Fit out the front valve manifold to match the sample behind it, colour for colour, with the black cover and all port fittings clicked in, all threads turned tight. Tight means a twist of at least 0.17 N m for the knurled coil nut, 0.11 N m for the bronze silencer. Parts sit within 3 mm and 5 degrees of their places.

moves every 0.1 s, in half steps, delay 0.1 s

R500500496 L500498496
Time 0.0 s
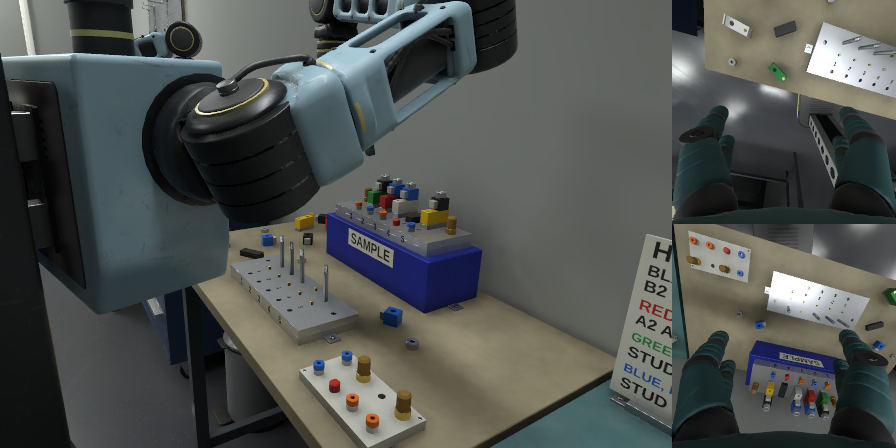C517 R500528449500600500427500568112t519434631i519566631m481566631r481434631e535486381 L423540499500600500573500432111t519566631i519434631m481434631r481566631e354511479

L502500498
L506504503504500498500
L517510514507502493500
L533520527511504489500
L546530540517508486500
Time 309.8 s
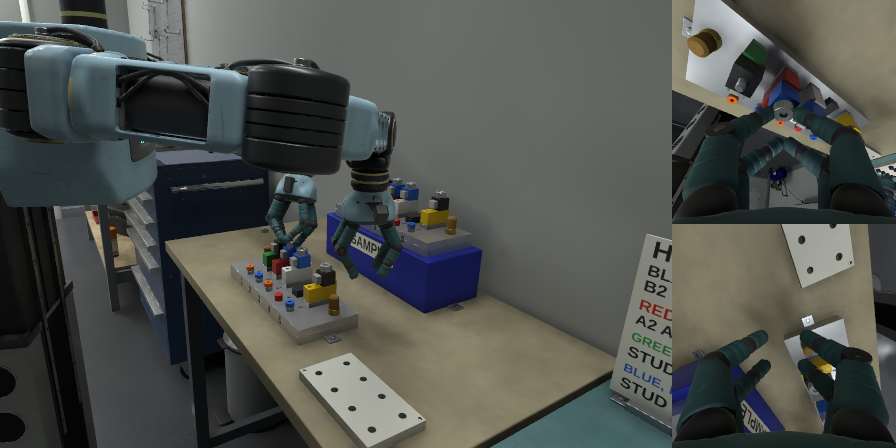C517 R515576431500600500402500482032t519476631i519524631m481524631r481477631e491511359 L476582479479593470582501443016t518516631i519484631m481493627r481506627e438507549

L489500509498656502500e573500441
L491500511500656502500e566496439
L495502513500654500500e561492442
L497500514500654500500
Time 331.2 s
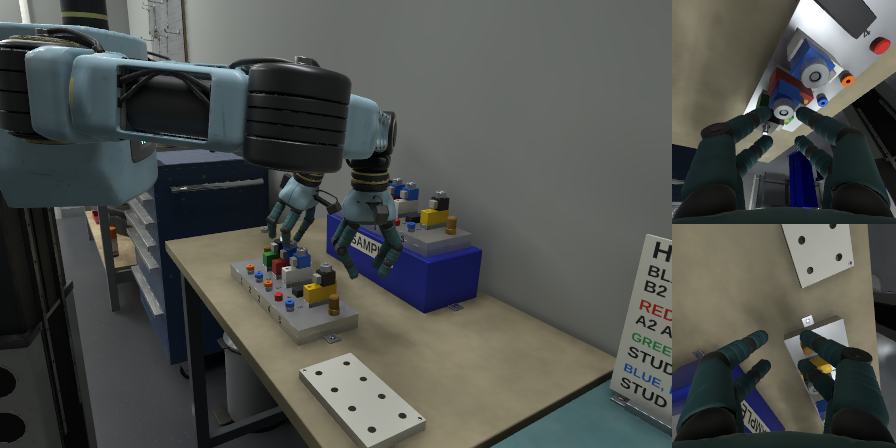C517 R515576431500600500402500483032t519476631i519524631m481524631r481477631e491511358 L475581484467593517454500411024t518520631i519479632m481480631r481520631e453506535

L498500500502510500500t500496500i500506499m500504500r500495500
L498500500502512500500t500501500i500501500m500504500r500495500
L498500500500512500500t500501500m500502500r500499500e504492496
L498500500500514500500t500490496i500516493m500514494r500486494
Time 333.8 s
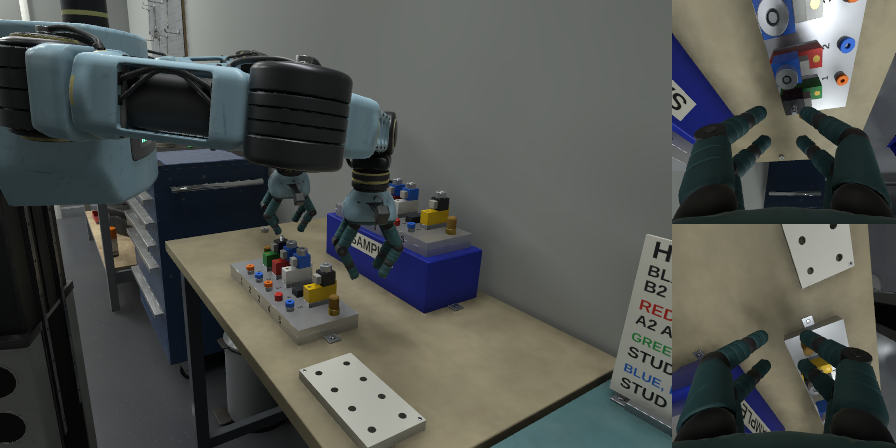C517 R515576431500600500402500483032t519476631i519524631m481524631r481477631e491510358 L473576497491595529409504458032t518524631i519475631m481477631r481523631e443500545

L444508630485408487500
L445518632485404491500
L447530632485402495500
L447540632488402499500
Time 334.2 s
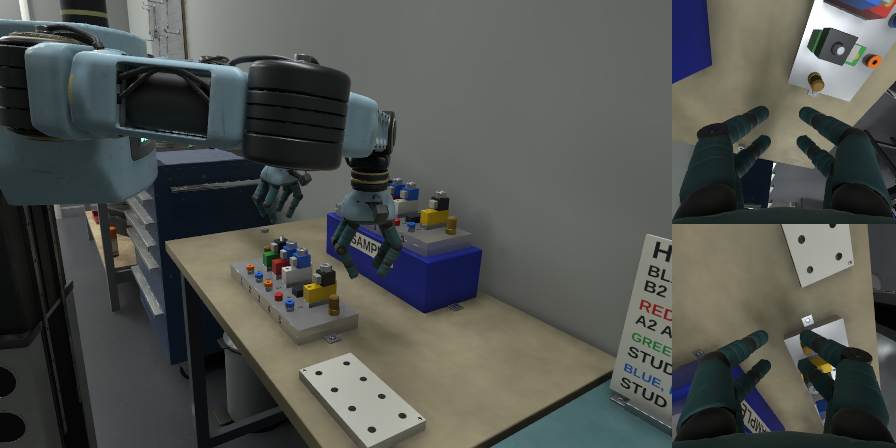C517 R515576431500600500402500482032t519476631i519524631m481524631r481477631e491510358 L465578516487598515439504421030t518523631i519477631m481477631r481523631e422502557

L449546632490402503500
L450548629490404505500
L454548629493404509500
L456546629493404515500
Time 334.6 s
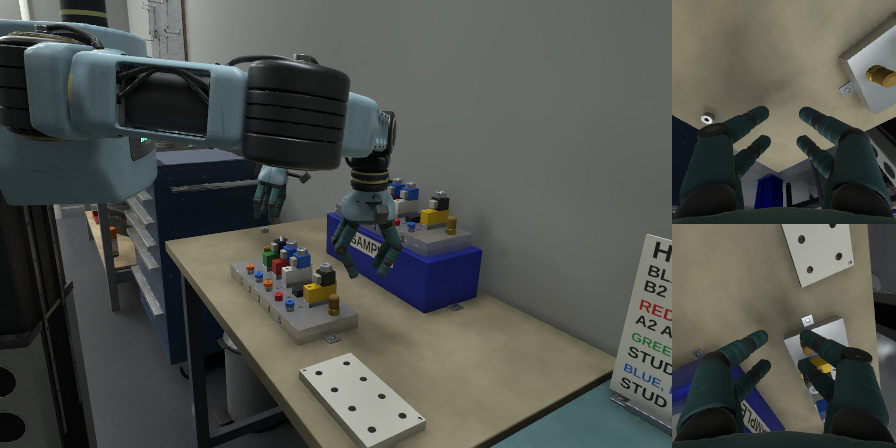C517 R515576431500600500402500483032t519476631i519524631m481524631r481477631e491510359 L456587540481598496498495400030t518523631i519477631m481477631r481523631e396508560

L461546630496404519500
L462544628496406520500
L467540618498416522500
L474534601500428520500
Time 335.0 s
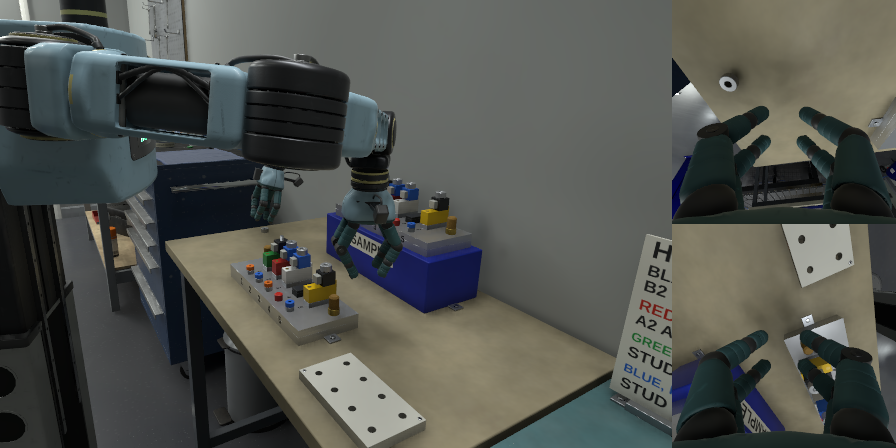C517 R515576431500600500402500482032t519476631i519524631m481524631r481477631e491510359 L449594562476595480551495414030t518523631i519477631m481477631r481523631e394509560

L481524574502448516500
L489514547501466512500
L494506525503482506500
hold
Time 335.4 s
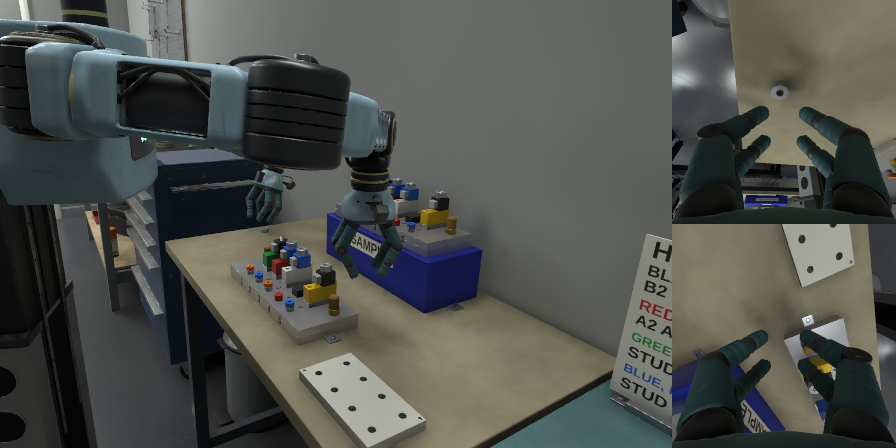C517 R515576431500600500402500482032t519476631i519524631m481524631r481477631e491510358 L447598572474593473571499430030t518523631i519477631m481477631r481523631e399510560

L498500502
hold
L498500498500500500500
hold
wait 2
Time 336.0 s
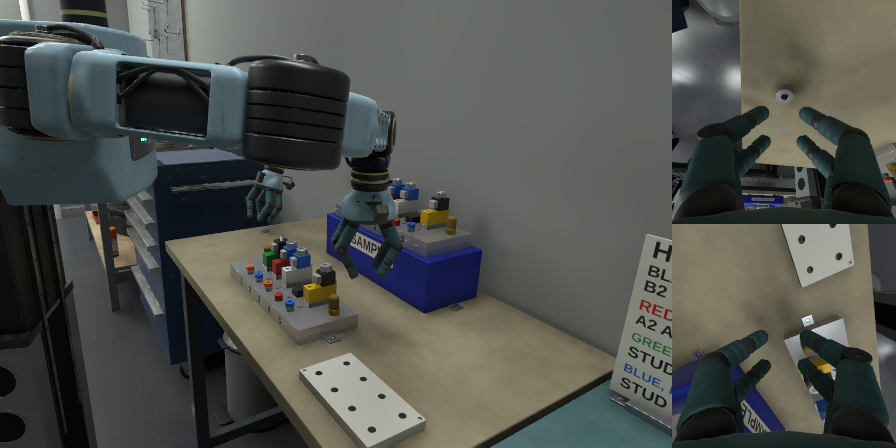C517 R515576431500600500402500482032t519476631i519524631m481524631r481477631e491510359 L447598573474593473572500431030t518523631i519477631m481477631r481523631e399510560

hold
hold
L500496496
hold
hold
L498498496
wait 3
L498506498
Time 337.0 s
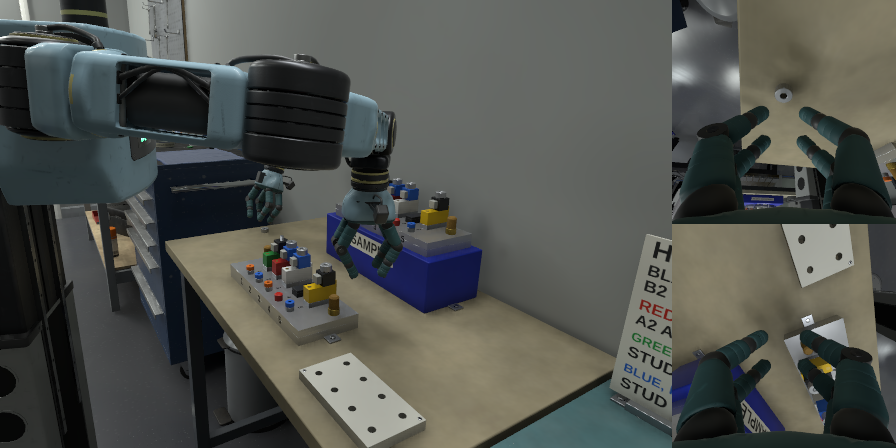C517 R515576431500600500402500482032t519476631i519524631m481524631r481477631e491510359 L447598572474593473572500431030t518523631i519477631m481477631r481523631e399510560

L498514498
L498526498
L498532498
L498530498
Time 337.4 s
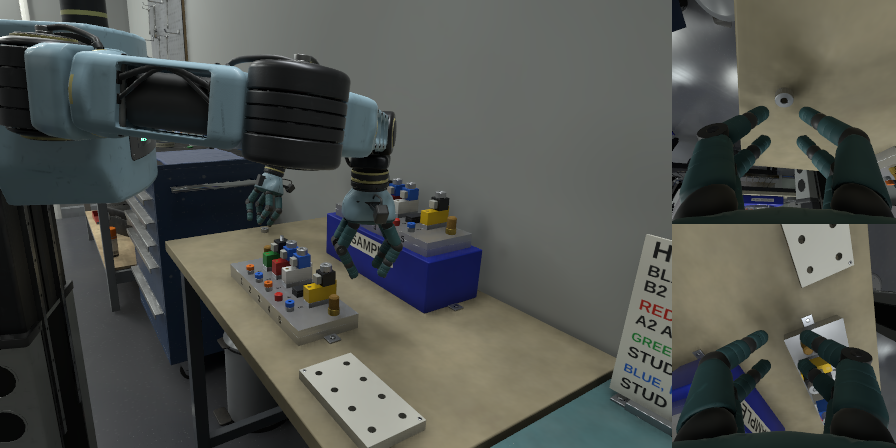C517 R515576431500600500402500483032t519476631i519524631m481524631r481477631e491510359 L447602572474593473572500431030t518523631i519477631m481477631r481523631e401511560

L498524498t500495500i500505500m500504500r500495500
L500514498t500491500
Lt500496500i500506500m500505500r500495500
Lt500496500i500506500m500504500r500495500
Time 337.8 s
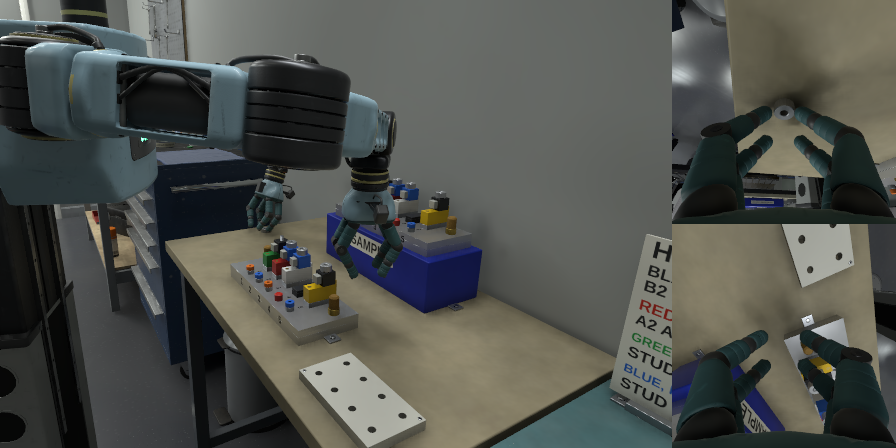C517 R515576431500600500402500482032t519476631i519524631m481524631r481477631e491510359 L447605573474593473572500431020t518517631i519481631m481481631r481518631e403512560

Lt500501500i500501500m500504500r500495500
Lm500504500
Lt500497499i500506498m500504499r500496499
Lt500493498i500512496m500507497r500493497
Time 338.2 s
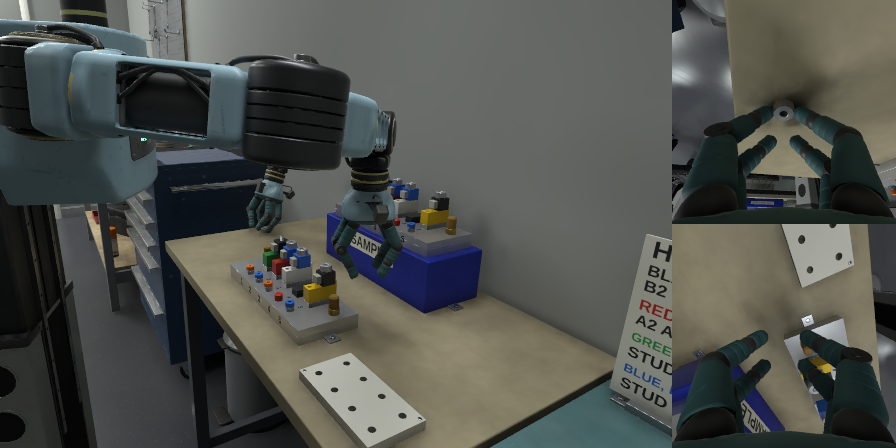C517 R515576431500600500402500483032t519476631i519524631m481524631r481477631e491510359 L447605573474593473572500431020t518518631i519482632m481485631r481514631e403512560

L498494496t500492497i500513495m500508496r500491496
L501490486502494500500t500492498i500513496m500507497
L505484471506484499500
L514476442510468499500
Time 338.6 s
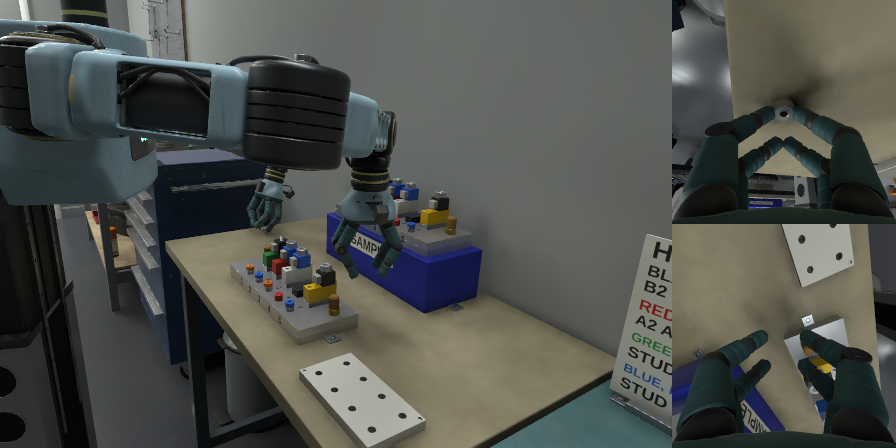C517 R515576431500600500402500482032t519476631i519524631m481524631r481477631e491510359 L447604571475593473574501433016t518516631i519484631m481492627r481506628e401511560

L522468415514450497500
L533458384516432496500
L539450366516418494500
L544444353513410493500
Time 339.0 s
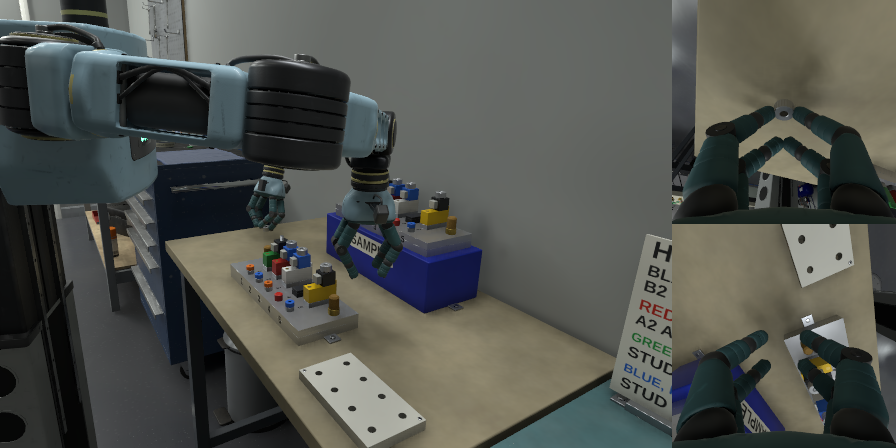C517 R515576431500600500402500483032t519476631i519524631m481524631r481477631e491510359 L453598554486596476593504463016t518516631i519484631m481492627r481506628e393509560

L546440351511406493500
L546440351505404491500
L546440353501404492500
L546440353497404490500
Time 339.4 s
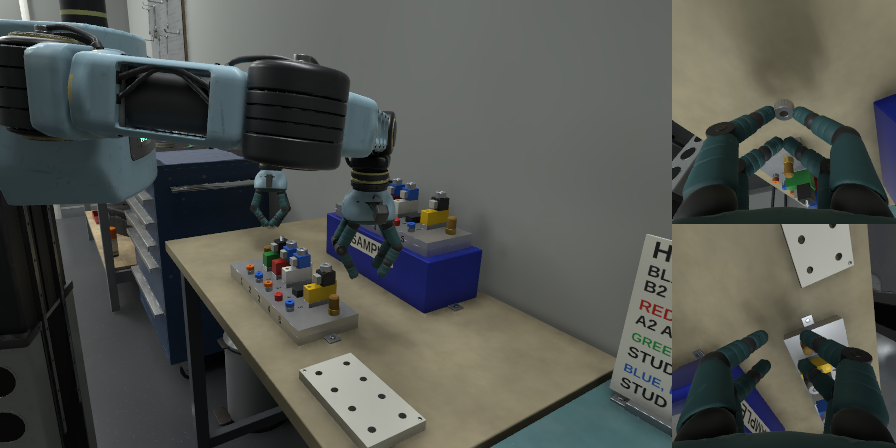C517 R515576431500600500402500483032t519476631i519524631m481524631r481477631e491510359 L461589530503598479599500517016t518516631i519484631m481492627r481506628e390509560

L546440355493406489500
L542446357489406487500
Re502500500 L541454363485408487500e579492502
L536466376483416488500e591488501
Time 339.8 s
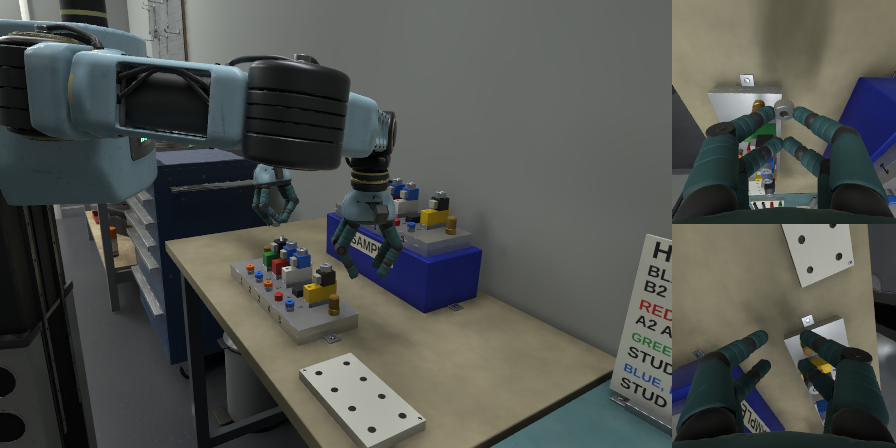C517 R515576431500600500402500483032t519476631i519524631m481524631r481477631e491510359 L469580510519597482579496561016t518516631i519484631m481492627r481506628e395508560

L532478394483428490500
L522494421485446491500
L513504446489464493500
L505508469494480497500
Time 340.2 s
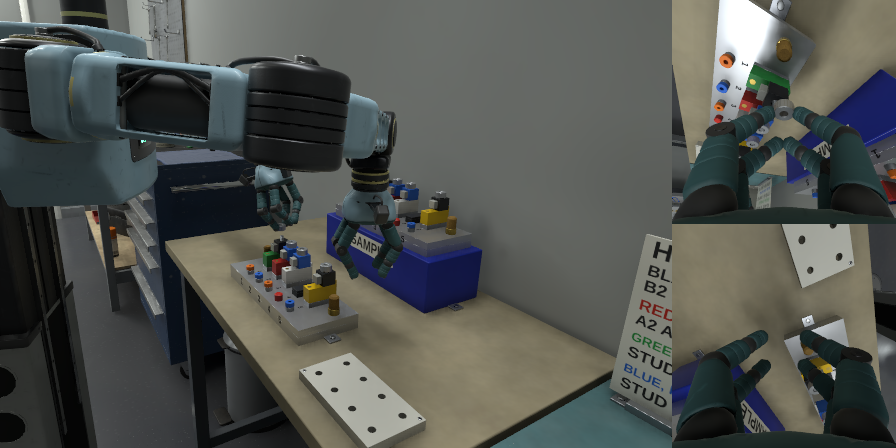C517 R515576431500600500402500482032t519476631i519524631m481524631r481477631e491510359 L475578492532593484547499588016t518516631i519484631m481492627r481506628e412507560

L501504486496492498500
hold
hold
hold
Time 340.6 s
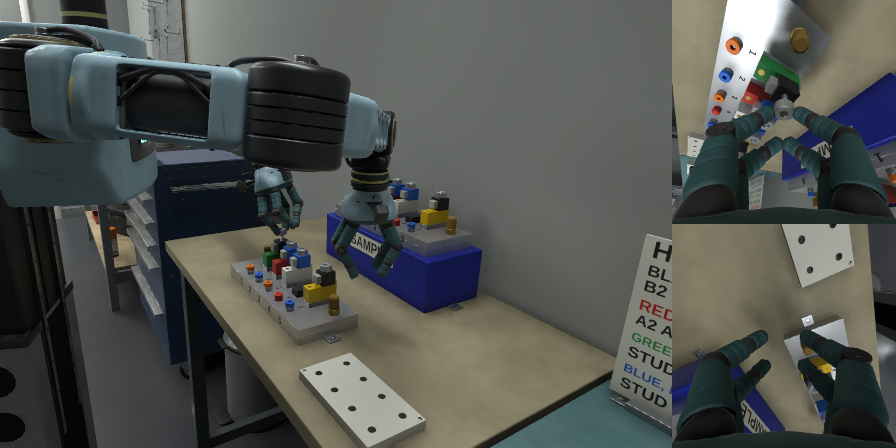C517 R515576431500600500402500482032t519476631i519524631m481524631r481477631e491510359 L475578491533593484544500590016t518516631i519484631m481492627r481506628e413507559

hold
L498502498500516498500
L498504496500528498500
L498506496500526498500
L498506498500516500500
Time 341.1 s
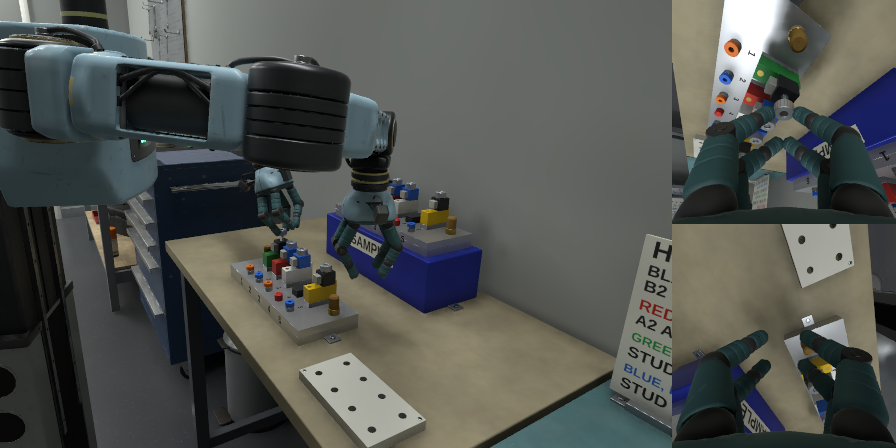C517 R515576431500600500402500483032t519476631i519524631m481524631r481477631e491510359 L475578490533593481550500587016t518516631i519484631m481492627r481506628e413507559

L498508498
L498506498
L498504498
hold
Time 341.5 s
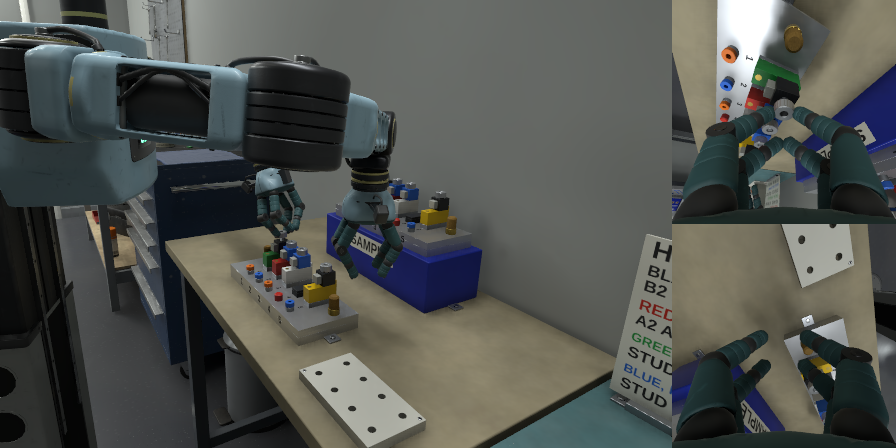C517 R515576431500600500402500483032t519476631i519524631m481524631r481477631e491510359 L475580490531593479556500583016t518516631i519484631m481492627r481506628e412508559

hold
hold
hold
L498504498t500491497i500514495m500503499r500496499
L498508498500508500500t500490496i500516494m500505498r500495498
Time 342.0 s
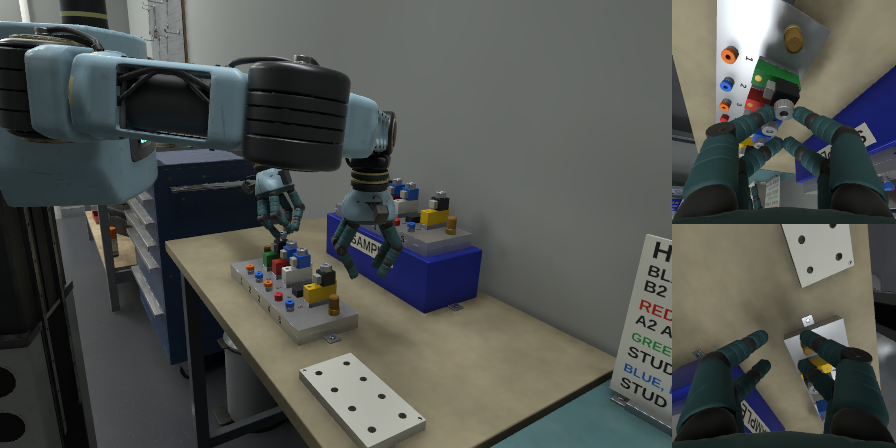C517 R515576431500600500402500482032t519476631i519524631m481524631r481477631e491510359 L475580490531593479556500583016t518516631i519484631m481492627r481506628e412508559

L495510494500550500500
L491506493500598500500t500490496m500505498
L487502491500632500500e522490496
L485500491500648500500e541488492
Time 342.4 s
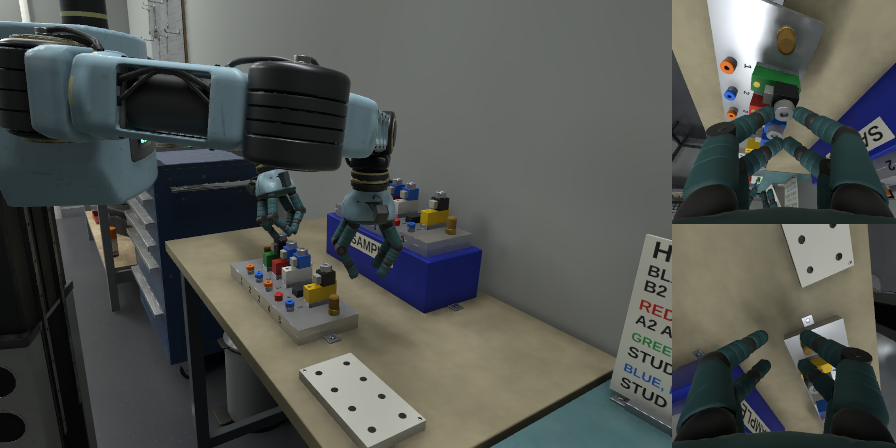C517 R515576431500600500402500482032t519476631i519524631m481524631r481477631e491510359 L474581489522593470580500560016t518516630i519484631m481493627r481506628e413507559

L483500496498652500500e561490486
L484500498498654500500e574494475
L484500502498654500500e583496470
L484500504498656500500e585496466
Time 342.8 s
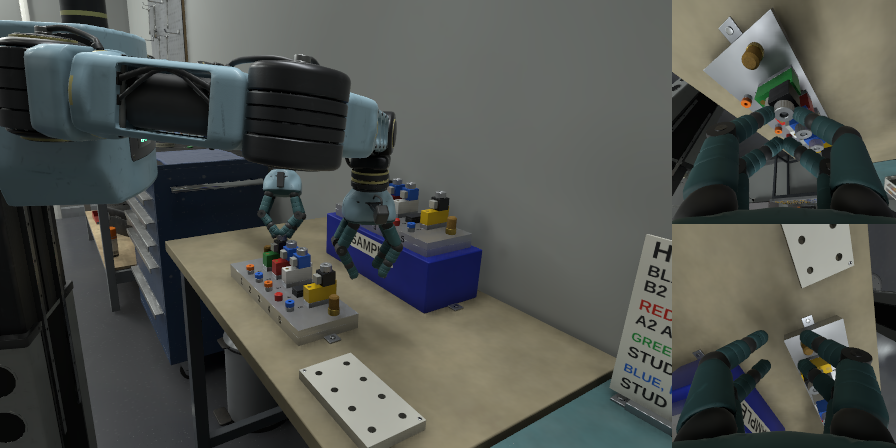C517 R515576431500600500402500483032t519476631i519524631m481524631r481477631e491510359 L471581489491593464597500477016t518516630i519484631m481493627r481506628e424506556

L487500507498656500500e588498457
L489500509498654500500e586494451
L491500511500654500500
L493500513500654500500
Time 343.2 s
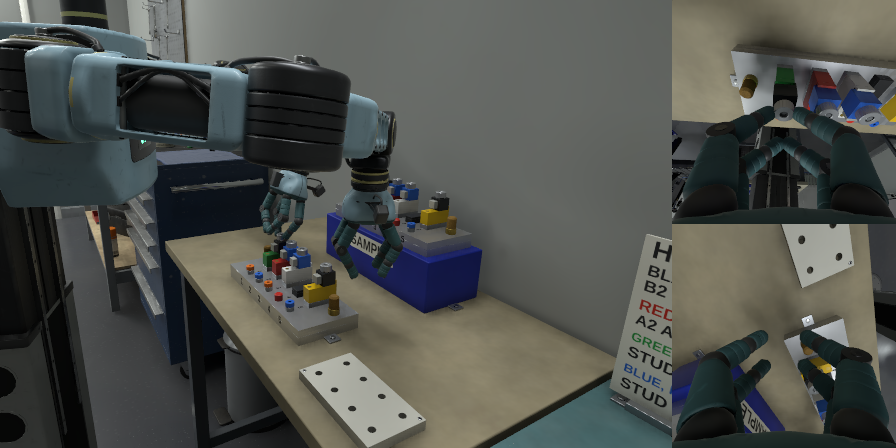C517 R515576431500600500402500482032t519476631i519524631m481524631r481477631e491510359 L469581491466593484542500409016t518516630i519484631m481493627r481506628e437505549

L497500514500656502500
L501500514500656502500e550488459
L505500514502656500500e541484464
L507502511502654500500e533480467
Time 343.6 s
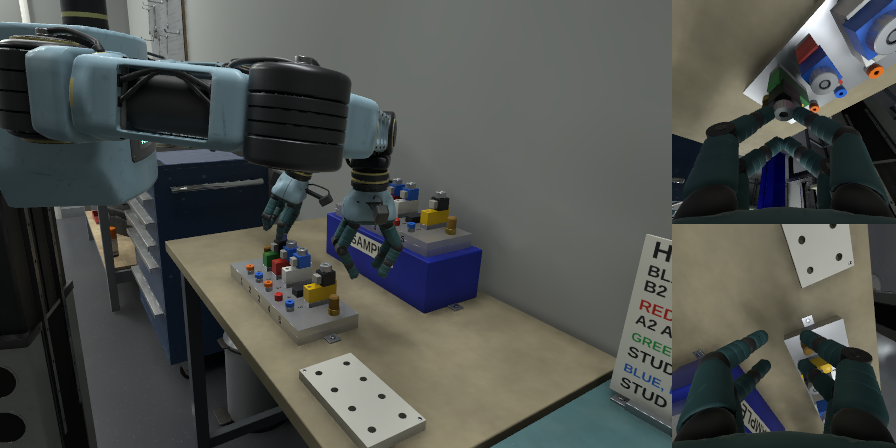C517 R515576431500600500402500482032t519476631i519524631m481524631r481477631e491510359 L469581494466593516456499410016t518516630i519484631m481493627r481506628e446503543

L511502507502654500500
L513500505502654500500
L512500503500654500500
L512500501500646500500t500492497i500512495m500504498r500496498
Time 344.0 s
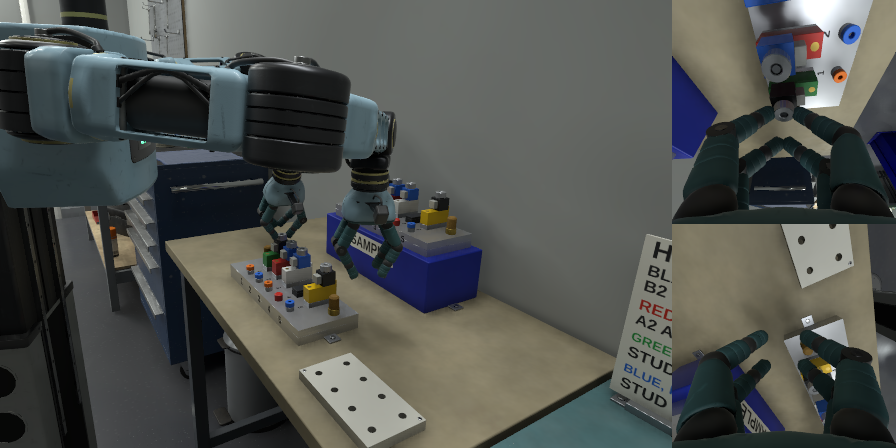C517 R515576431500600500402500482032t519476631i519524631m481524631r481477631e491511358 L471582496492593537402500479016t518516630i519484631m481493627r481506628e448500541

L510498497500610500500t500497499i500504498m500501499r500499499
L504494496502558500500t500501500i500499500m500499500r500501500
L498494498500480500500t500503500i500497500m500497500r500503500e509496489
L490496501500414500500t500504500i500497500m500496500r500504500
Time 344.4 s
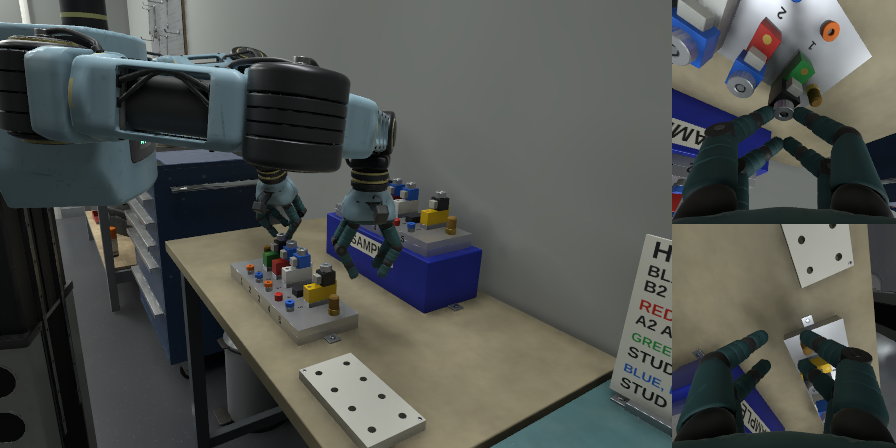C517 R515576431500600500402500483032t519476631i519524631m481524631r481477631e491511358 L473581496513593535406500535019t518517631i519482631m481492627r481507628e446498542

L486498499500370500500
L483498496500352500500t500501500i500498500m500496501r500506501
L483498494500348500500m500494502r500508502
L485498491500348500500m500493503r500508503e489520513
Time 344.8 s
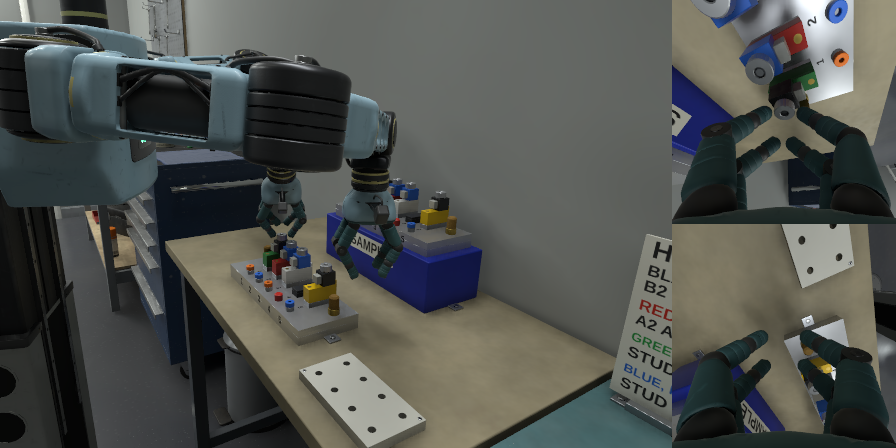C517 R515576431500600500402500482032t519476631i519524631m481524631r481477631e491510358 L471581495487593535406500465025t518520630i519479631m481488628r481512628e448501541

L487498491500348500500m500494502r500507502e480516520
L491500487500346502500m500496502e470512527
L495498486500346502500t500500501i500501500m500497501
L496498484500348502500
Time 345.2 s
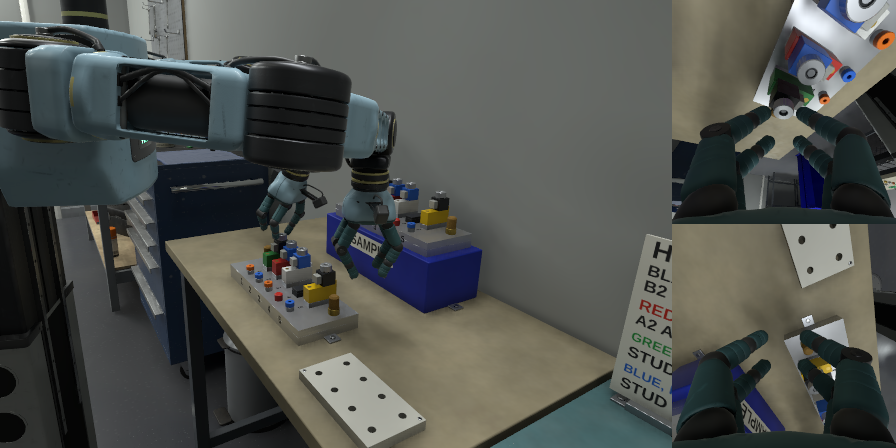C517 R515576431500600500402500482032t519476631i519524631m481524631r481477631e491511358 L468581493465593511469500405025t518520631i519479631m481481631r481519630e443504545

L501498486500348500500
L501500486500348500500e432508545
L505500487500346500500e426502541
L507498489500346500500
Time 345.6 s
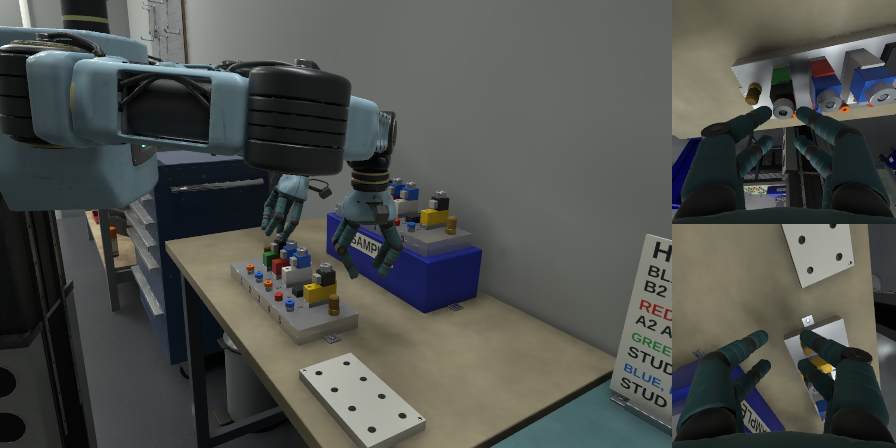C517 R515576431500600500402500483032t519476631i519524631m481524631r481477631e491510358 L469581490469593480555500416024t518520631i519480631m481480631r481520631e432505553

L511500491500346500500
L512498495500348500500
L512498497498348500500
L512498499498348500500
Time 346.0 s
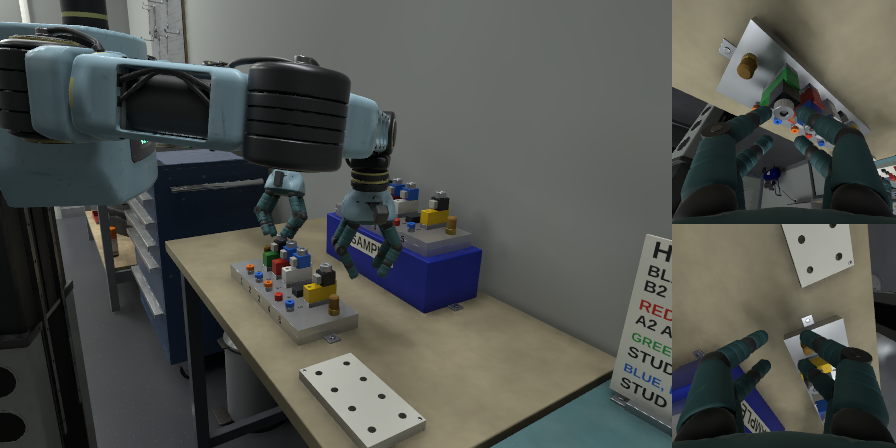C517 R515576431500600500402500482032t519476631i519524631m481524631r481477631e491511358 L472581489497593464600500491024t518520631i519480631m481480631r481520631e418506558

L512498501498346500500
L510498503498354500500e484502504
L506496503498396498500
L504496502498444498500
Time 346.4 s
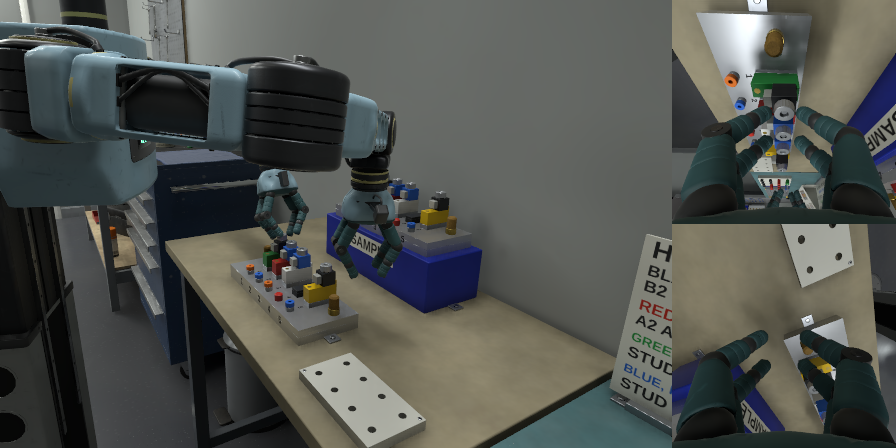C517 R515576431500600500402500483032t519476631i519524631m481524631r481477631e491510359 L474581490525593474572500570024t518520631i519480631m481480631r481520631e413507559

hold
hold
L498500498
hold
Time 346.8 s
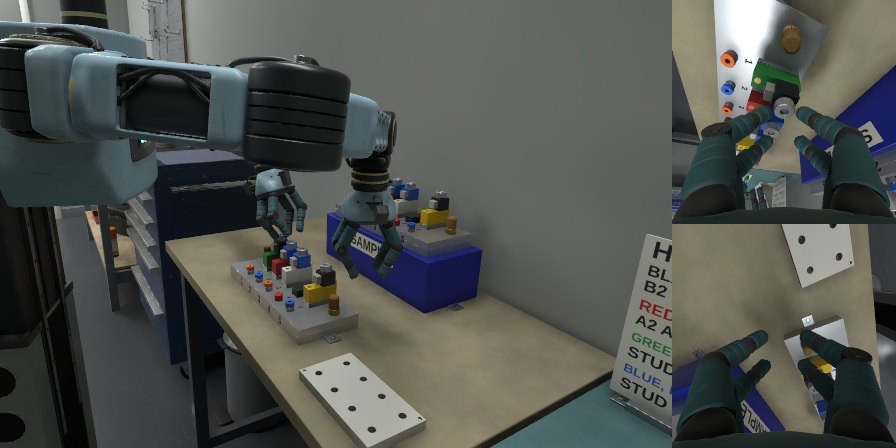C517 R515576431500600500402500482032t519476631i519524631m481524631r481477631e491510359 L475581490530593477560500580024t518520631i519480631m481480631r481520631e413507559

hold
L498500498500494500500t500494500i500506500m500504501r500496501
L498500498500498500500m500504501
L496500496502540500500m500505500r500496500
L491500493502592500500t500496498i500504498m500504498r500497499
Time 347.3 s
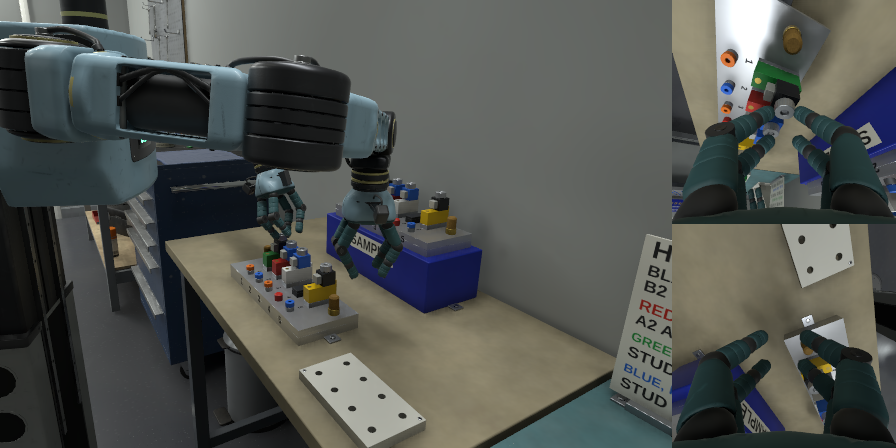C517 R515576431500600500402500482032t519476631i519524631m481524631r481477631e491510359 L475581490530593477560500580018t518518632i519483632m481483632r481517631e413507559

L487500491500630500500t500493497i500510496m500508497r500492497
L485498491498646500500t500490496i500515494m500511495r500489495
L485498493498652500500t500489496i500516493m500511495r500489495e557492486
L484496498498654500500e572492479
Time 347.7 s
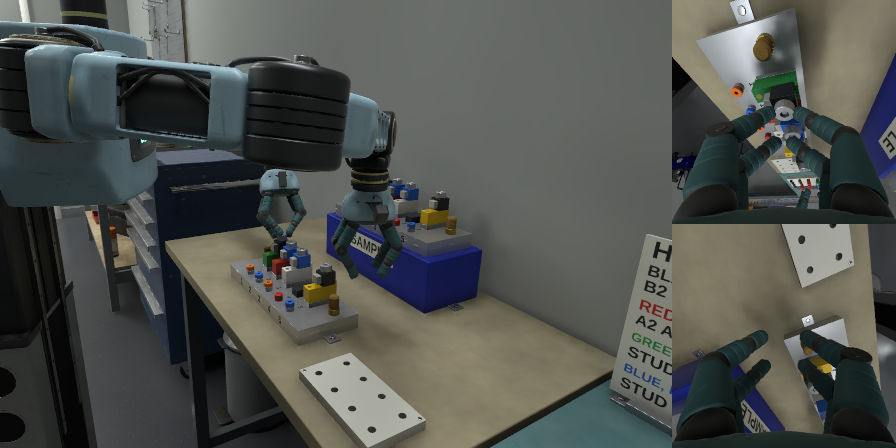C517 R515576431500600500402500483032t519476631i519524631m481524631r481477631e491510359 L472581489503593464600501510016t518516631i519484631m481493627r481507627e417506558

L484496502498654500500e581492470
L484496504498654500500m500503499r500497499e589492461
L487498507498654500500e588490457
L489498509498654500500
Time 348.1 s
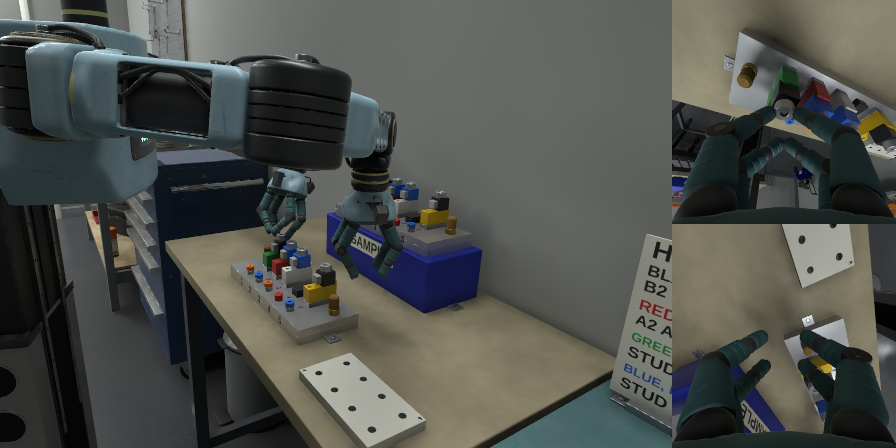C517 R515576431500600500402500483032t519476631i519524631m481524631r481477631e491510359 L470581490473593474570501428016t519516631i519484631m481494627r481507627e431505553

L491498511500654500500
L493498513500654500500
L497498512500654500500
L501498512500654500500e550486457
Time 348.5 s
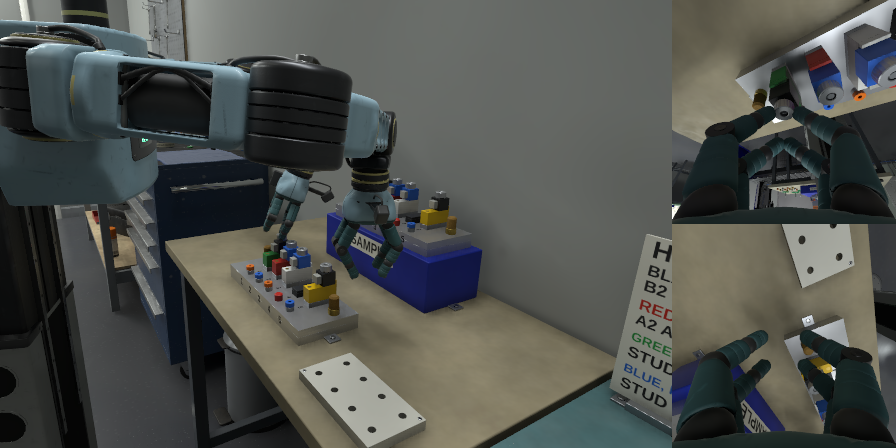C517 R515576431500600500402500483032t519476631i519524631m481524631r481477631e491510358 L468581493462593505487500401016t519516631i519484631m481494627r481507627e443504546

L503498512500654498500e539480464
L507498511500654498500e529478469
L509498509500654500500
L511498505500654500500
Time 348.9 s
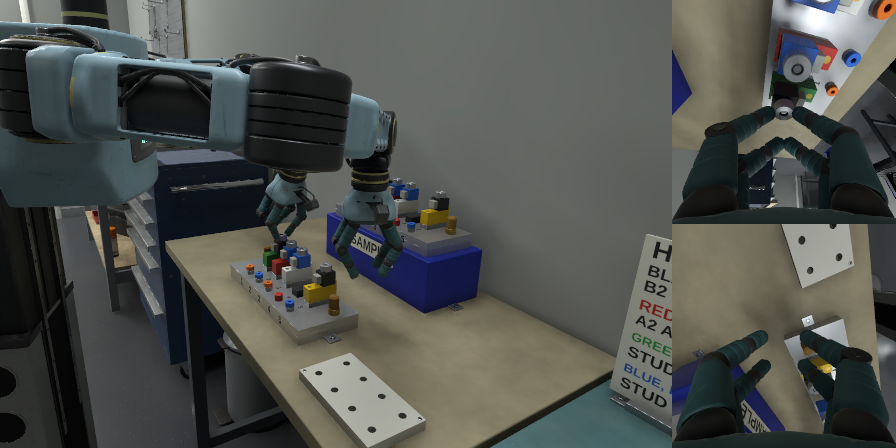C517 R515576431500600500402500482032t519476631i519524631m481524631r481477631e491510358 L470581495481593532414500448016t519516631i519483631m481494627r481507627e448501541

L512498503500652500500
L512498499500646500500t500493498i500512496
L508498497500608500500t500498500i500504499m500501500r500499500e483482514
L504498498t500501500i500499500m500499500r500501500e491484507
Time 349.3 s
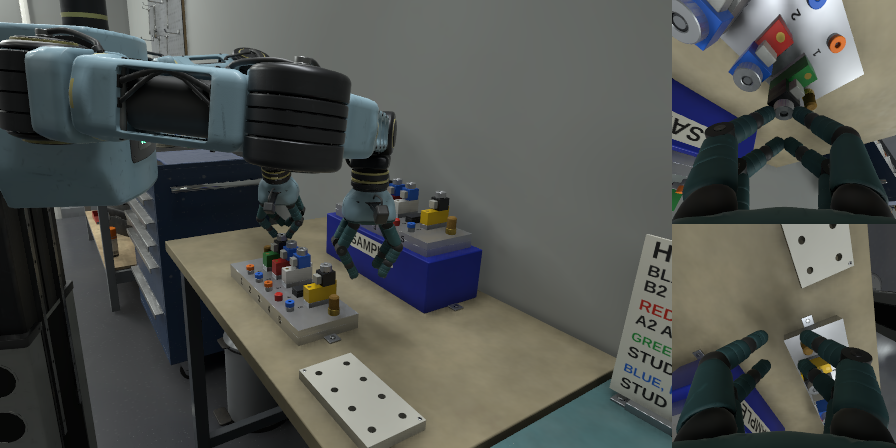C517 R515576431500600500402500482032t519476631i519524631m481524631r481477631e491511358 L473581496510593536404500528017t519516631i519483631m481493627r481507627e446498542

L498498500500480500500t500503500i500497500m500497500r500503500
L490498501500412500500t500504499i500496499m500496500r500504500
L486498499500368500500
L483498496502352500500t500501500i500499500m500495501r500505501
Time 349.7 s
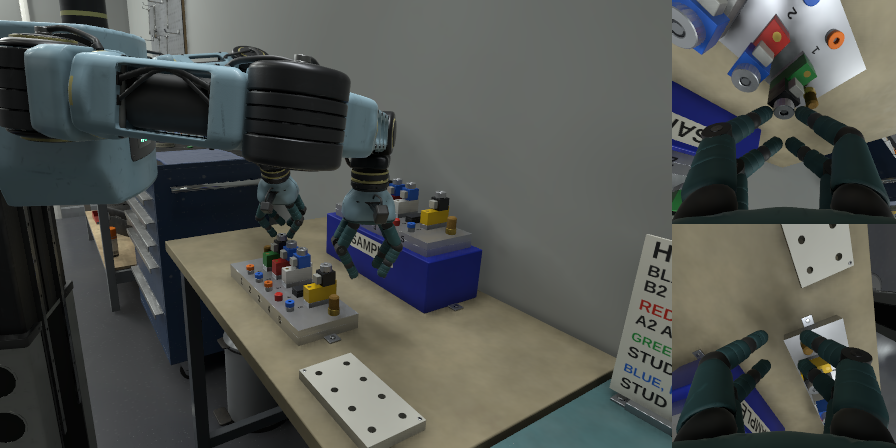C517 R515576431500600500402500482032t519476631i519524631m481524631r481477631e491510359 L472581496499593537400500497024t519520631i519479631m481490628r481510627e448499541

L483500494502348500500m500493502r500507502
L485500491500348500500m500492503r500507503e489520513
L487498489500348500500r500506502e480516520
L491498489500348500500m500496502r500504502e467512531
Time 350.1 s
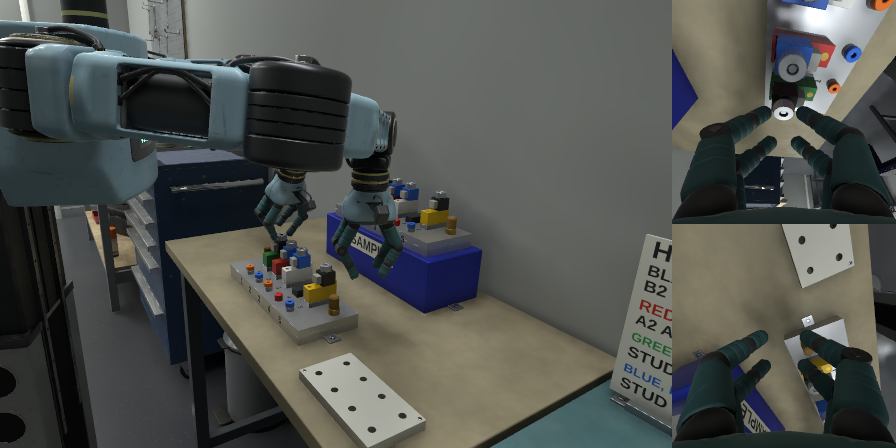C517 R515576431500600500402500482032t519476631i519524631m481524631r481477631e491510358 L469581494470593523439500420024t519520631i519479631m481482630r481517630e447503542

L493498487500348500500m500497501r500503501e457512536
L496498484500346500500e452512539
L498500484500346500500e438510544
L503498486500346500500e434508543
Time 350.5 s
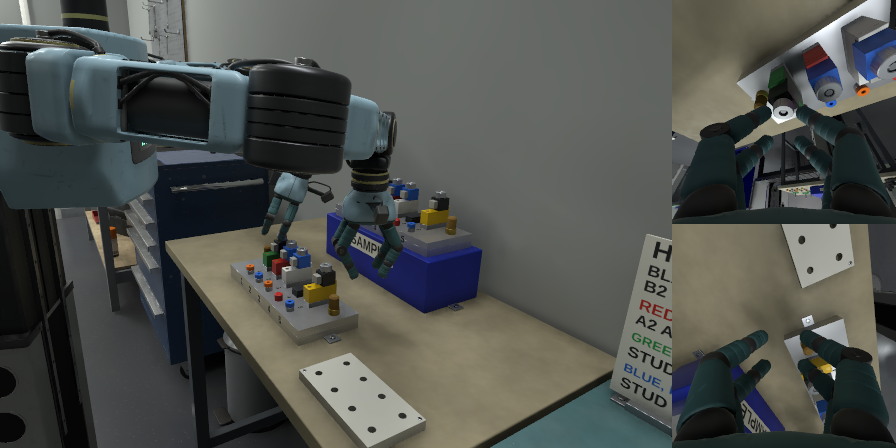C517 R515576431500600500402500483032t519476631i519524631m481524631r481477631e491510358 L469581491464593491525500403024t519520631i519479631m481480631r481520631e438505549

L505500487500348500500e424508544
L509498489500348500500e416506544
L511498493498348500500e417508536
L512498495498346500500e419506530
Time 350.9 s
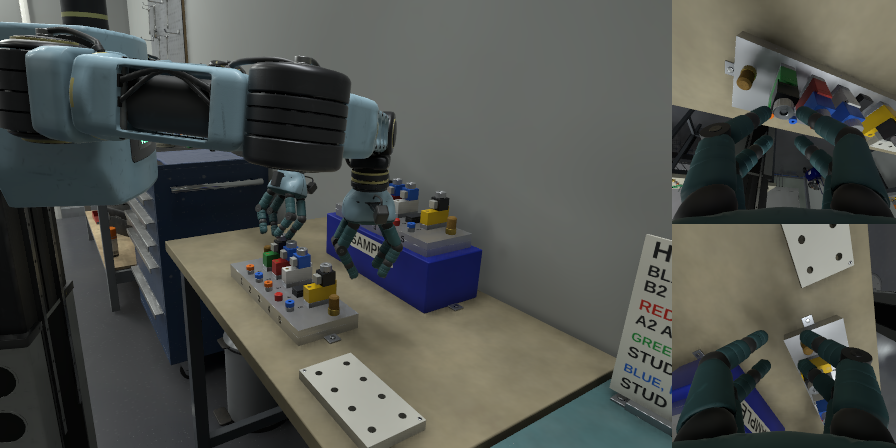C517 R515576431500600500402500482032t519476631i519524631m481524631r481477631e491510358 L471581489485593467591500458024t519520631i519479631m481480631r481520631e425506556

L512498497498346500500e426504523
L512498499498346500500e441504518
L510498501498348500500
L510498503498356500500
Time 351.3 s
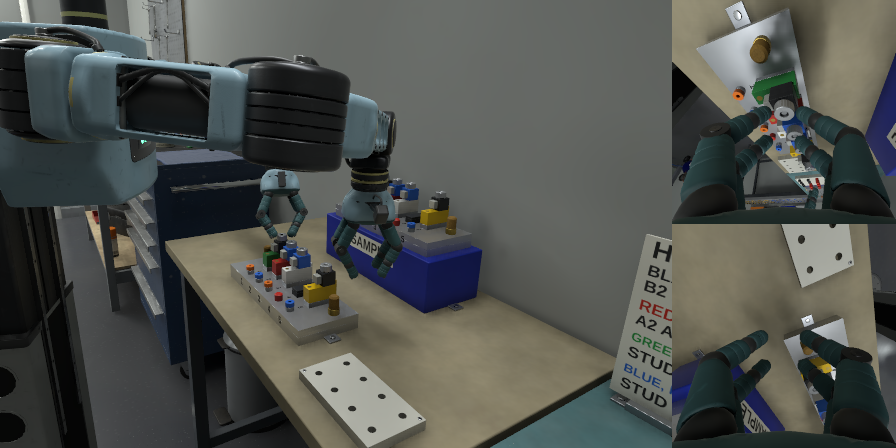C517 R515576431500600500402500482032t519476631i519524631m481524631r481477631e491510358 L473581489513593466594500535024t519520631i519479631m481479631r481520631e415506559

L506496503498396498500
L504496502
hold
L500500498500494500500
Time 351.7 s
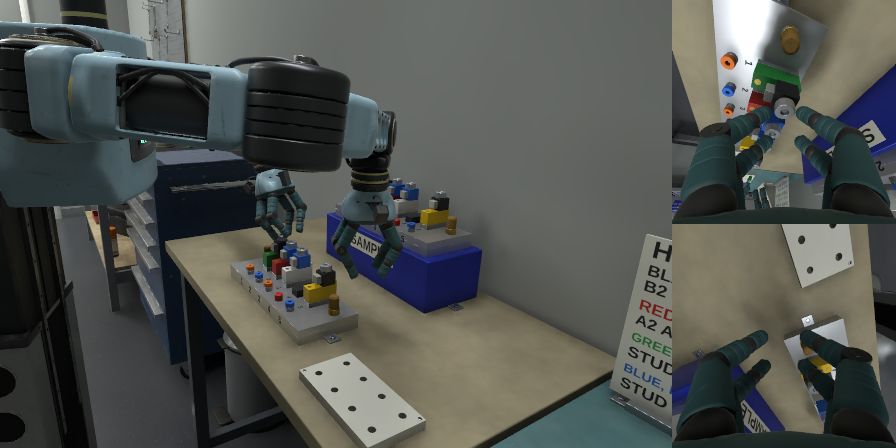C517 R515576431500600500402500483032t519476631i519524631m481524631r481477631e491510359 L475581490530593477561500580024t519520631i519479631m481479631r481520631e412508559

hold
hold
hold
L498498500500494500500t500495500i500505500m500505500r500495500
L498498500500498500500
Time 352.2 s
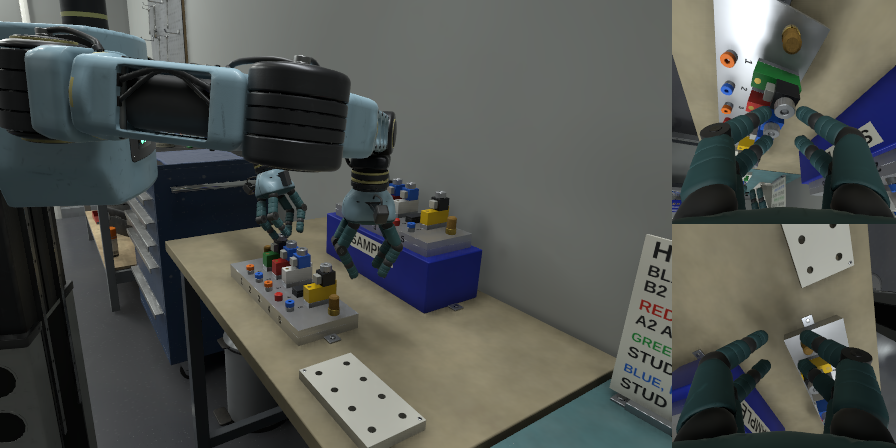C517 R515576431500600500402500482032t519476631i519524631m481524631r481477631e491510359 L475581490530593478560500580024t519520631i519480631m481480631r481520631e413508559

L494500497500540500500t500495500i500505500m500505500r500495500
L489500493500592500500t500498499i500504499m500503499r500497499
L487500493500630500500t500494497i500509496m500508497r500493497e520490496
L487498493500646500500t500490496i500514494m500513495r500488495e541488492
